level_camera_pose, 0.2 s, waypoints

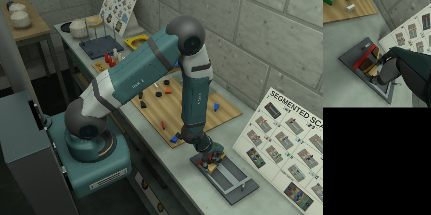R 180 899 696, 2 98 -21, 84 10 54, 23, tips 15 21 125, 15 73 125, 6 44 63. Base. Camera 939, -1 65 76, 100 2 0
R545725424502598479584510554023t500500500i500500500m500500500 B500500500

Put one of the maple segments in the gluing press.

R544725424508598481584504554008t501508499i501493499
